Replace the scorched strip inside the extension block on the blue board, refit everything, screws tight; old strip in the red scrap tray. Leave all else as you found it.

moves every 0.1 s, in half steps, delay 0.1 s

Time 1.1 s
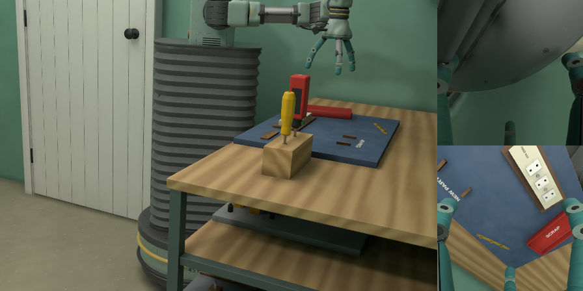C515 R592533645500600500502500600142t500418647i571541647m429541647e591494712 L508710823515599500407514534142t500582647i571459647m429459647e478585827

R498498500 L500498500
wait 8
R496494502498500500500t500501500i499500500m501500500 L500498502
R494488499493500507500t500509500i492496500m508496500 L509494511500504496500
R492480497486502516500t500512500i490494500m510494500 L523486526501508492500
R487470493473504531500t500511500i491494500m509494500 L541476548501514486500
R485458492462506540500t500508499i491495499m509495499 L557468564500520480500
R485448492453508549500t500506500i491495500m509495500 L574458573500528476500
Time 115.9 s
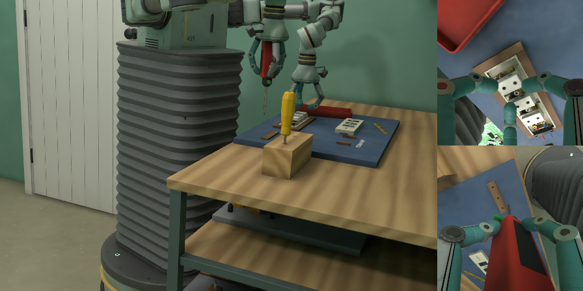C515 R536534608498600506470494595037t500477644i524512646m473511646e479483570 L576571668501600500591500459034t500525633i522487632m478488633e602489729

R433490413498420500500
R433488413500420500500
R433488413500420500500
R433490413500422500500
R435490412498422500500
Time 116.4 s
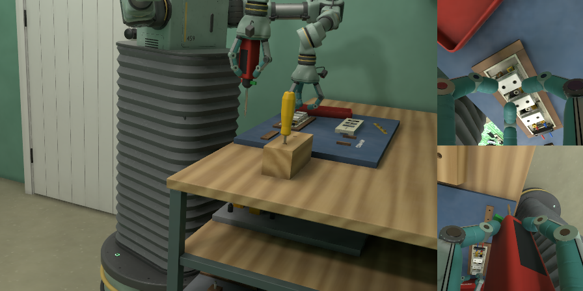C515 R521533587496600504420494560037t500477644i524512646m473511646e459477563 L576571668500600500591500459034t500525633i522487632m478488633e602489729

R439490418498426500500
R446490429498434500500
R458492448500450500500
R470492465500466500500
R484494482500480500500
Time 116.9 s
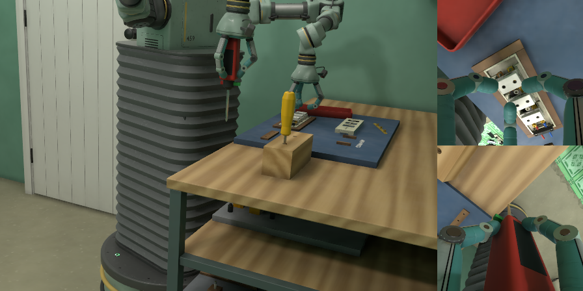C515 R509532570495600501401495514037t500477644i524512646m473511646e443473561 L575571668500600500591500459034t500525633i522487632m478488633e602489729

hold
R498496502498498502500
hold
hold
hold
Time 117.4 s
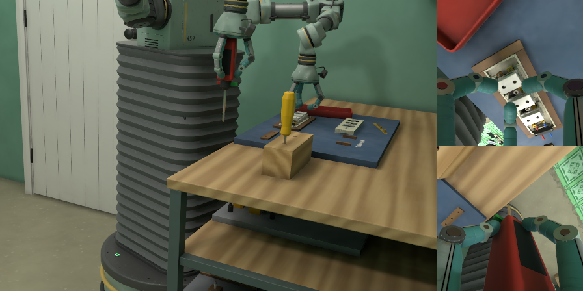C515 R508532569494600500400494508037t500477644i524512646m473511646e441473561 L576571668500600500591500459034t500525633i522487632m478488633e602489729

hold
hold
R500494504
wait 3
R498496502 L500508502
L500518500
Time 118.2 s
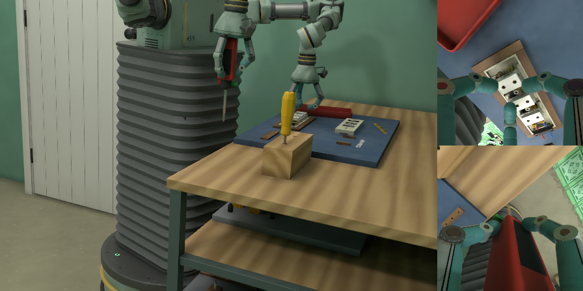C515 R508531569494600500401494508037t500477644i524512646m473511646e441472561 L576571668500600500591500459034t500525633i522487632m478488633e602489729

L500526500
L500522500
L498514502
hold
hold
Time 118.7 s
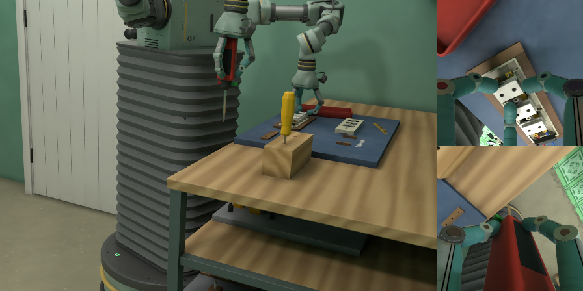C515 R508532569494600500401494508037t500477644i524512646m473511646e441472561 L576576667500600500591500459034t500525633i522487632m478488633e602492728

Lt500496500i497502500m503502500
Lt500489500i490506500m509505500
Lt500499499i497502499m503501499
Lt500498498i495503497m505503497
Lt500497496i492504493m508504494
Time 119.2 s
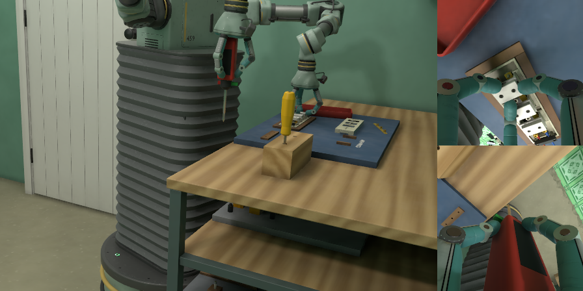C515 R508532569494600500401494508037t500477644i524512646m473511646e441472561 L576576667500600500591500459026t500520633i519490633m482490633e602492728

L498498502i493503495
Lm508503495
hold
hold
L498482502t500499500i495500498m505501497
L498468502
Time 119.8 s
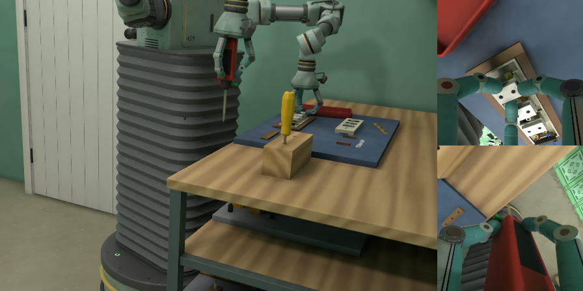C515 R508532569494600500401494508037t500477644i524512646m473511646e441472561 L576576667500600500591500459024t500519631i519492632m482491632e602492728

L498456502
L500460502m506500497
L514472495
L531486487i494500497
L556494476
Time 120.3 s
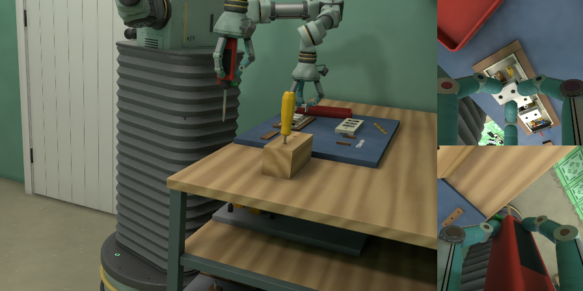C515 R508531569494600500401494508037t500477644i524512646m473511646e441472561 L576569667501600500591500459024t500519631i519491632m482491632e602488729

L575498466t500501500
L583504463t500500499i495501497m505501497
L575514468e499502472
L548524481t500499500i494501497m506502497e499508474
L521528492t500499500e500514484
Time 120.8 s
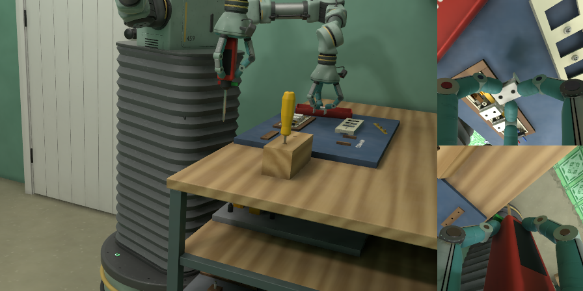C515 R508532569494600500401494508037t500477644i524512646m473511646e441473561 L592570660500600500591500459024t500519630i519491632m482491632e602488726

R498494502 L504518500e501514492
Le501512494
hold
hold
hold
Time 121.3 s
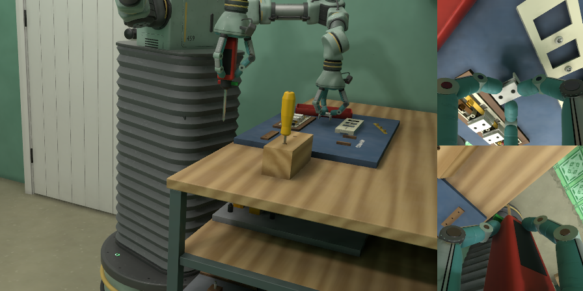C515 R508531569494600500401494508037t500477644i524512646m473511646e441472561 L595574659500600500591500459024t500519631i519491632m482491632e602490725

Ri465482476m538482475 L498504502
L496510502500502500500
L496516504
L498514502
L498508502
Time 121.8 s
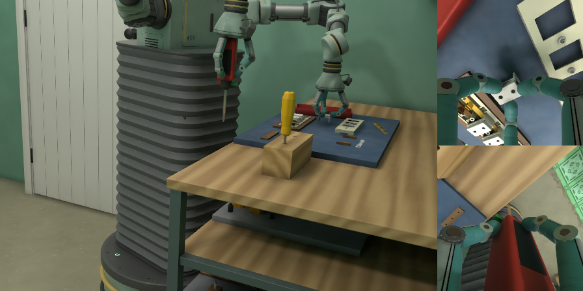C515 R508532569494600500401494508037t500477644i525512646m473511646e441472561 L595576659500600500591500458024t500519631i519491632m482491632e602491725

Li495501498m505501498
Li498500499m502500499
L498498502t500501500i501500500m499500500
Lt500503500i502499500m498499500
Lt500504500i503498500m497498500
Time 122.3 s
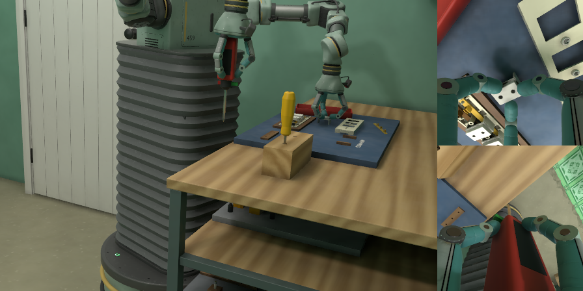C515 R508532569494600500401494508037t500477644i525512646m473511646e441472561 L595577659500600500591500458025t500519631i519491632m481491632e602492724

Lt500504500
Lt500503501i501498500m498498500
Li500498501
Lt500501502m500499501
Lt500501501
hold
Lm500499500
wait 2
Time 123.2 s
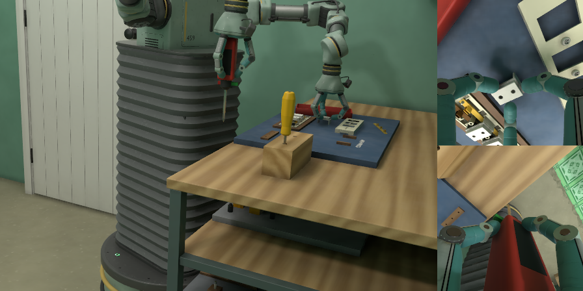C515 R508532569494600500401494508037t500477644i525512646m473511646e441472561 L595577659500600500591500458033t500525632i521488633m478488633e602492724

L498488502
L498478502
L498472502
L496474500
L484482500
L468488499
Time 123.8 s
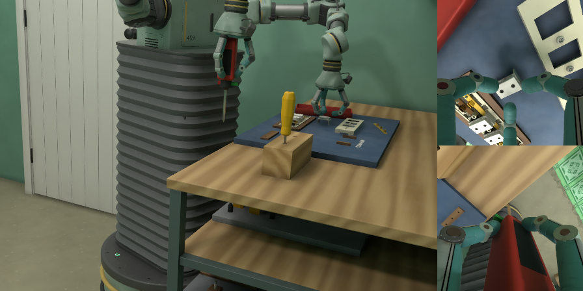C515 R508532569494600500401494508037t500477644i525512646m473511646e441472561 L595573659500600500591500458034t500525632i521488633m478487633e602490725

L441492498
L421492496
L409492495
L411492497
L429492497
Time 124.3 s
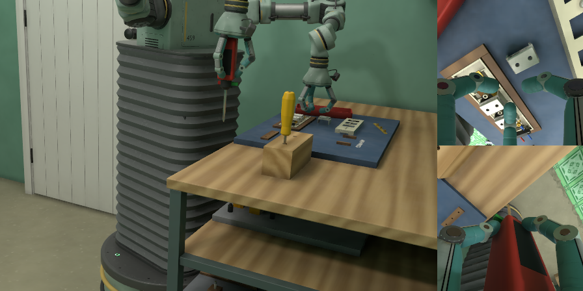C515 R508532569494600500401494508037t500477644i525512646m473511646e441472561 L582572658501600500591500458034t500525632i521488633m478487633e602490722

L450494499
L474496501500498502500e499498486
Le499498492
hold
hold
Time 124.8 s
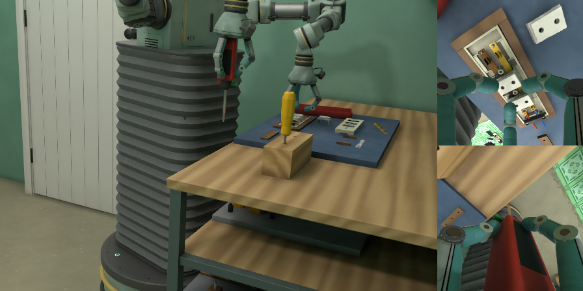C515 R508532569494600500401494508037t500477644i525512646m473511646e441472561 L571571657500600500591500459034t500525632i521488633m478487633e601490717

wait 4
L500498502
hold
hold
hold
L498508502
L496520502
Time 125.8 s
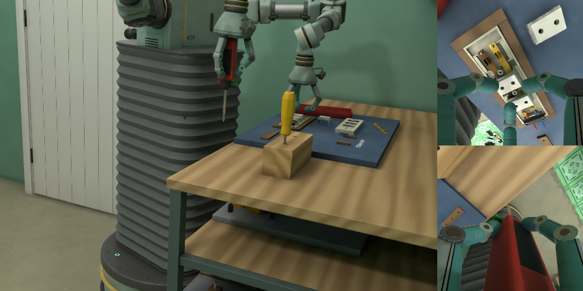C515 R508532569494600500401494508037t500477644i525512646m473511646e441472561 L572571657500600500591500459034t500525632i521488633m478487633e601490717

L496526502
L498522502
L498514502
hold
hold
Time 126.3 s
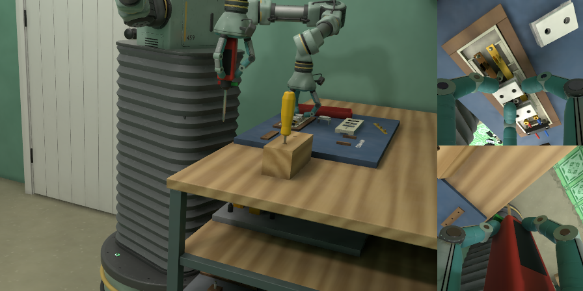C515 R508532569494600500401494508037t500477644i525512646m473511646e441472561 L571576657500600500591500459034t500525632i521488633m479487633e601493716

Lt500496500i496502500m503502500
Lt500492500i493504500m507504500
Lt500498499i497502498m503502499
Lt500497498i495503496m505503497
Lt500496497i492504494m508505494
Lm508504495
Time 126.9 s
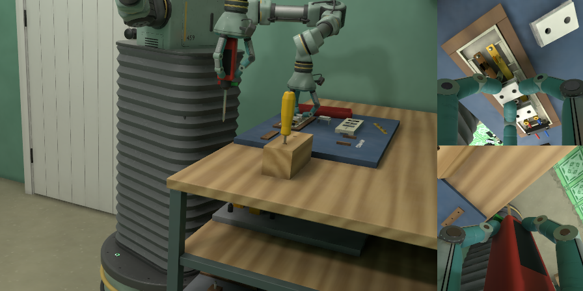C515 R508532569494600500401494508037t500477644i525512646m473511646e441472561 L571576657500600500591500459026t500521632i518490632m481490632e601493716

hold
Lm508502496
Lm508501496
hold
L498494502
L498482502i491502496
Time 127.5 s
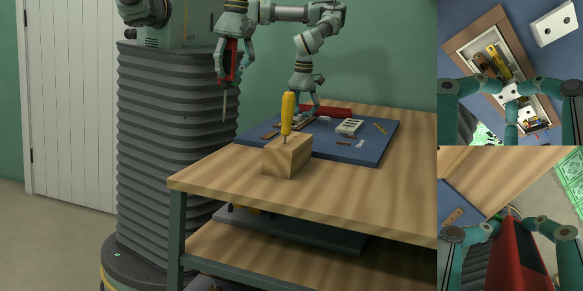C515 R508532569494600500401494508037t500477644i525512646m473511646e441472561 L571576657500600500591500459024t500519631i518491632m481492632e601493716

L498468502m509500496
L498458502
L500460500i491502495
L511472491
L526486479
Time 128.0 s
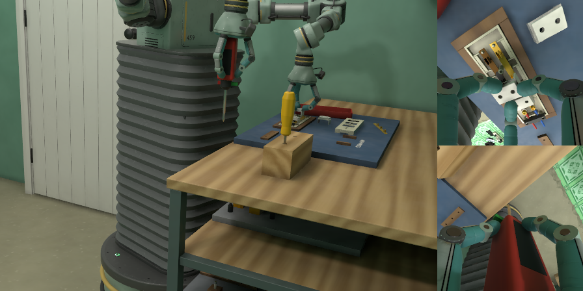C515 R508532569494600500401494508037t500477644i525512646m473511646e441472561 L571570657500600500591500459024t500518631i519491632m482491632e601489717

L548496459i490502495
L566498443
L572504436
L564512441i490502494
L540524462500502498500
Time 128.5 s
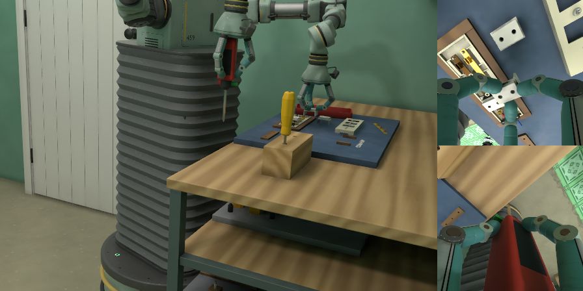C515 R508532569494600500401494508037t500477644i525512646m473511646e442472561 L582569648499600501591501459024t500518631i519491632m482491632e600489712

L518528484t500499500
L504522500m509500495
hold
Lm510501495
Li490502494m510501495
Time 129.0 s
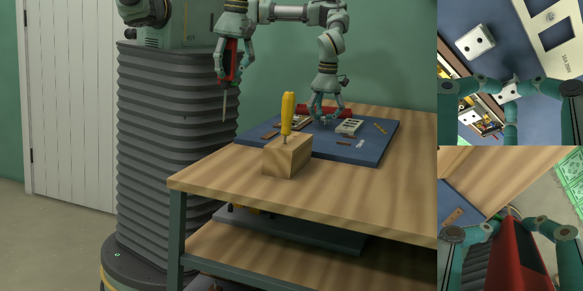C515 R508532569494600500401494508037t500477644i525512646m473511646e441472561 L588574642500600501591500458024t500518631i518491632m481490632e600492708

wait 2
L498502502498496502500i490501495
L498510502500494502500
L500514504500492504500
L500514502500494502500
hold
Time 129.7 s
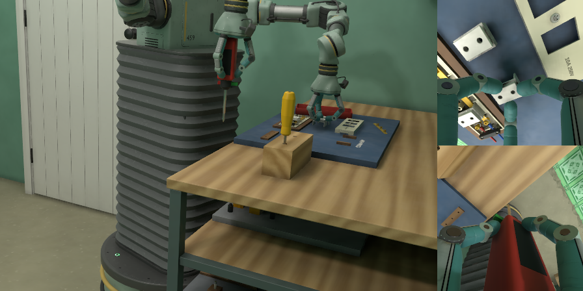C515 R508532569494600500401494508037t500477644i525512646m473511646e441472561 L588576642499600501592501461024t500518631i518491632m481490632e600493708

L498502502500498500500t500500499i492501496m507501497
Re506500501 Lt500500499i497500499m503500499e499496494
Lt500501500i501500500m499500500
Lt500502501i502499500m498499500
Lt500504501i503498500m497498500
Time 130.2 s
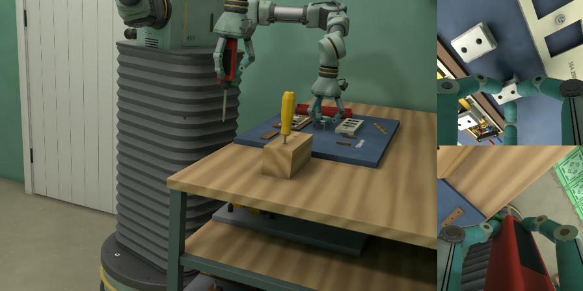C515 R508532569494600500401494508037t500477644i525512646m473511646e441472561 L588577643498600501593502463024t500518630i518491632m481490632e600494708

Lt500505501i503498500
Li502498500
Lt500503501
hold
Lm500499500
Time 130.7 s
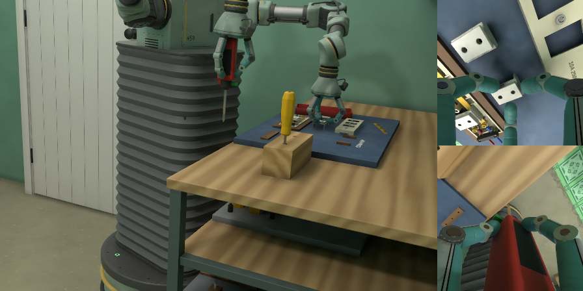C515 R508532569494600500401494508037t500477644i525512646m473511646e441472561 L588577643498600501593502463033t500525632i522488632m478488632e600494708

Li500499500
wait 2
L498488502
L498478502
L498472502
L496474502
L486482505
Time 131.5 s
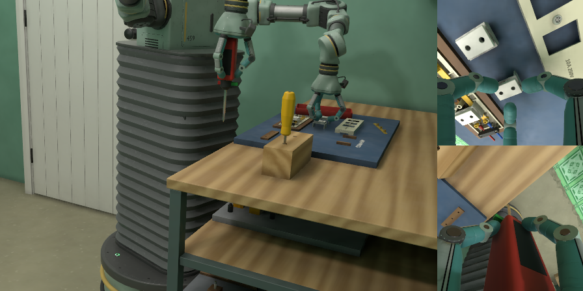C515 R508532569494600500401494508037t500477644i525512646m473511646e441472561 L588574643498600501593502463034t500525633i522488632m478487632e600492708

L471488509500502500500
L447492514
L429492517498504498500
L420492520498504498500
L422492520498504498500
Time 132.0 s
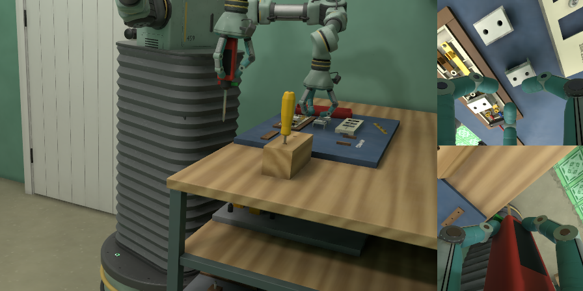C515 R508532569494600500401494508037t500477644i525512646m473511646e441472561 L580572644499600501592501461034t500525633i522488632m478487632e600491708

L435492517500504498500
L455494511
L477496506
hold
hold
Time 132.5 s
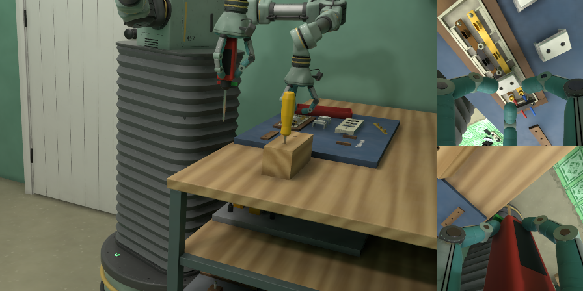C515 R508532569494600500401494508037t500477644i525512646m473511646e441472561 L567571647500600500591500459034t500525633i522488632m478487632e599490706

hold
L498508504
L496520504500502500500
L496526504
L496524502
hold
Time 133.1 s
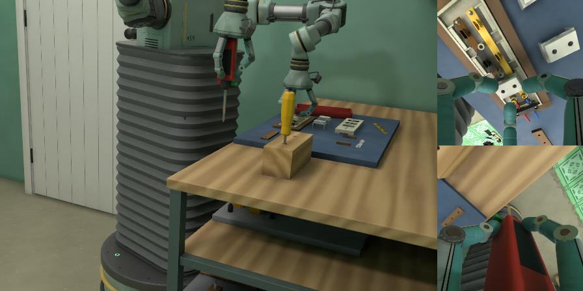C515 R508532569494600500401494508037t500477644i525512646m473511646e441472561 L566574648500600500591500458034t500525633i522488632m478487632e599492706

hold
hold
L500498502t500496500i497502500m503502500
Lt500489500i490505500m509506500
Lt500498499i498501499m502502499
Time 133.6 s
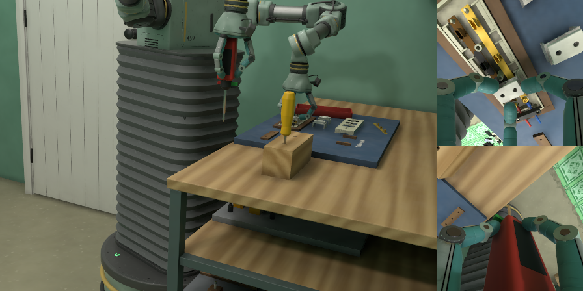C515 R508532569494600500401494508037t500477644i525512646m473511646e441472561 L566576647500600500591500458030t500523633i520488632m480488632e599494705

Lt500502500i500500501m502501500
Lt500500499i497502498m503501498
Lt500496499i493503497m506503497
Lt500494497i491505495m509504495
hold
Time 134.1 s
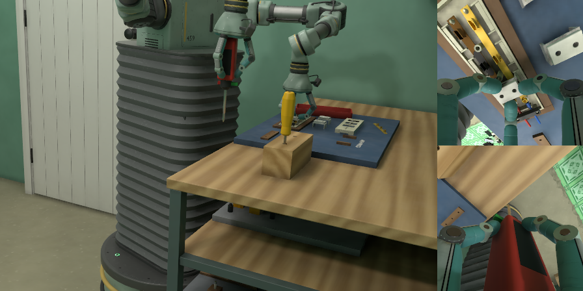C515 R508532569494600500401494508037t500477644i525512646m473511646e441472561 L566576647500600500591500458025t500520632i519490633m482491633e599494705

hold
hold
Li490502495
hold
Li490501495
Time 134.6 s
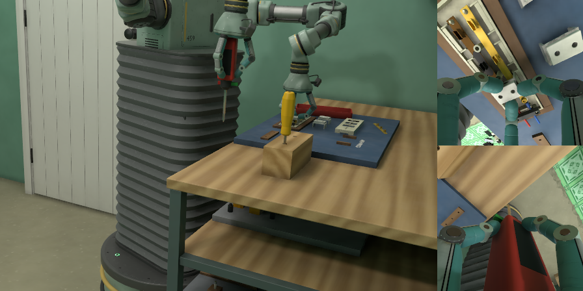C515 R508532569494600500401494508037t500477644i525512646m473511646e441472561 L567576647500600500591500458023t500519631i519492633m482492632e599494705

hold
L496496504t500498499m510502495
L496484504
L496470502
L498458502m510502494
L500458500t500498500i489501494
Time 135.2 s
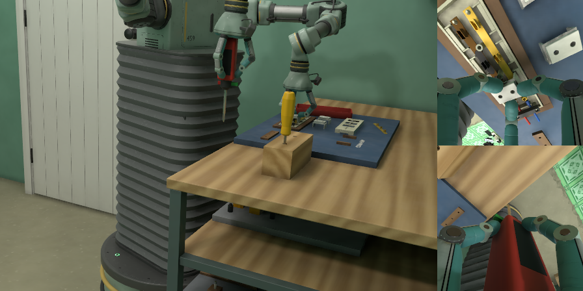C515 R508532569494600500401494508037t500477644i525512646m473511646e441472561 L566574648500600500591500458023t500518631i519492633m482492633e599492705

L507472491
L514486478
L528494459
L538496444i489501494e488494461
L547496429t500499499m511502494
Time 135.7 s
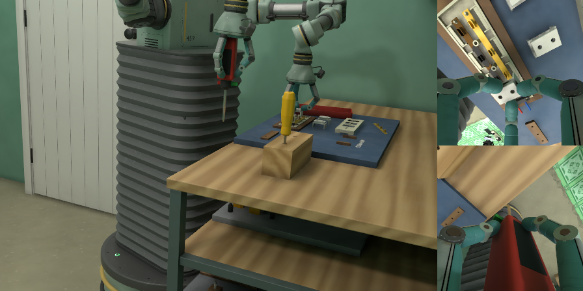C515 R508532569494600500401494508037t500477644i525512646m473511646e441472561 L569568644500600500591500458023t500518631i518491633m482492633e599489704

L550498422
L545508431m511501494
L535518446t500499500
L519526472
L509524489
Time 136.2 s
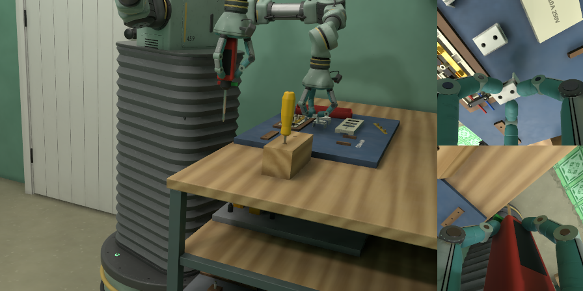C515 R508532569494600500401494508037t500477644i525512646m473511646e441472561 L579570628500600501591501458023t500518631i518491633m482492633e595490693

L502516502
Li489501494
hold
L498498502t500500499
Lt500501500
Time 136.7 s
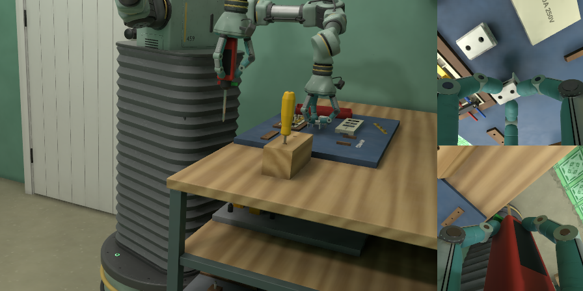C515 R508532569494600500401494508037t500477644i525512646m473511646e441472561 L580574626500600500591500458023t500518631i518491633m481492633e594492692

hold
L498504504500502502500t500498499i491503495m509503495
L498510504500504504500
L500514504501504506500
hold
